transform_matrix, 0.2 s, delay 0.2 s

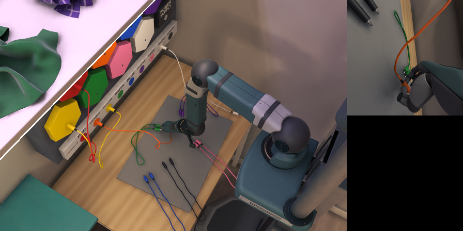R 549 -103 26, 24 -49 -84, 90 44 0, 1, tips 18 35 105, 19 57 107, 7 44 68. Base. Camera 95 682 1493, 27 -48 -83, -86 -51 1
matrix: -0.365 0.900 0.236 0.549 0.753 0.435 -0.493 -0.103 -0.547 -0.002 -0.837 0.026; gripper: 0.001; thumb: 0.018 0.035 0.105; index: 0.019 0.057 0.107; middle: 0.007 0.044 0.068
base: 0.000 0.000 0.000

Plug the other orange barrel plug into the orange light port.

matrix: -0.383 0.895 0.227 0.492 0.737 0.444 -0.509 -0.098 -0.556 -0.028 -0.830 0.092; gripper: 0.000; thumb: 0.019 0.047 0.099; index: 0.021 0.045 0.100; middle: 0.007 0.045 0.063
